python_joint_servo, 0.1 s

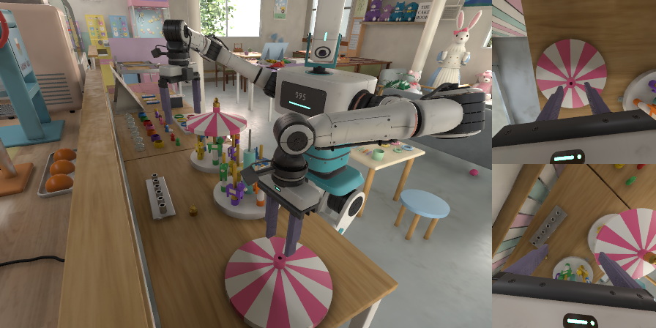R joints 123 37 -103 82 -65 101 -67, 490 -217 269, 0 0 -100, -93 -38 0, 128. L joints 118 48 -120 86 -71 83 31, 512 313 126, -1 -1 -100, -2 -100 1, 53. Torso joints 298. Base. Camera 826 596 549, -53 -70 -48, -81 59 2
right.servo_j([2.149, 0.641, -1.790, 1.431, -1.133, 1.770, -1.175])
right.gripper.move(0.128)
left.servo_j([2.053, 0.830, -2.096, 1.501, -1.231, 1.448, 0.539])
left.gripper.move(0.053)
torso.move(0.298)
base.move(0.000, 0.000, 0.000)

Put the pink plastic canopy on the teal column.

left.servo_j([2.022, 0.839, -2.103, 1.487, -1.255, 1.418, 0.519])
